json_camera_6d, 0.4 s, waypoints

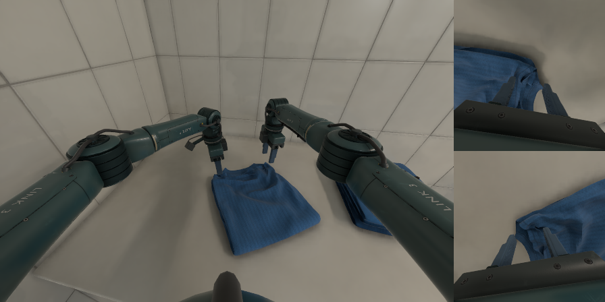R 173 19 681, -1 81 59, 22 58 -78, 55. L -35 60 643, 11 79 60, -21 -57 79, 55. Base. Head 0 36. Camera 1302, 0 -81 -59
{"right": {"position": [0.173, 0.019, 0.681], "rotation": [0.975, -0.128, 0.182, 0.222, 0.579, -0.785], "gripper": 0.055}, "left": {"position": [-0.035, 0.060, 0.643], "rotation": [-0.972, 0.209, -0.103, -0.208, -0.572, 0.793], "gripper": 0.055}, "base": [0.000, 0.000, 0.000], "head": [0.001, 0.629]}

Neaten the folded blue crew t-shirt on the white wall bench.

{"right": {"position": [0.172, 0.062, 0.707], "rotation": [0.975, -0.135, 0.177, 0.222, 0.577, -0.786], "gripper": 0.078}, "left": {"position": [-0.031, 0.100, 0.664], "rotation": [-0.975, 0.184, -0.123, -0.208, -0.574, 0.792], "gripper": 0.070}, "base": [0.000, 0.000, 0.000], "head": [0.003, 0.629]}
